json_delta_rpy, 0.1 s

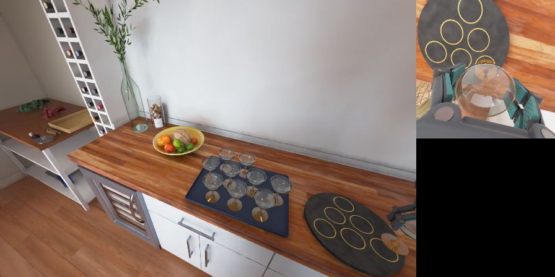R 646 -447 168, 0 0 -100, -2 -100 0, 88. Base. Camera 131 36 695, 75 35 -56, 42 -91 0

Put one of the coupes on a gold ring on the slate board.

{"arm": {"position": {"x": -0.5, "y": 0.3, "z": -8.9}, "grip": 0.70}}
